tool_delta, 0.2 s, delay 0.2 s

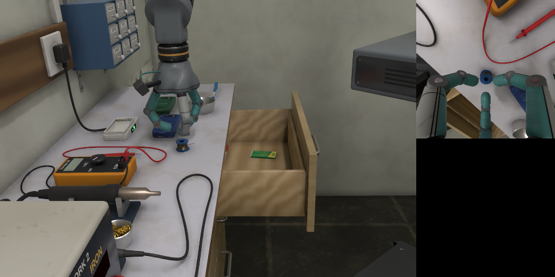R -81 322 801, -3 100 -1, -34 0 94, 30, tips 0 -23 132, 20 12 132, -20 12 132. Camera 552, -3 39 92, 100 7 0

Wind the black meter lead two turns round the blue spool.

R539456483500520525488t500505500i495497500m506496500
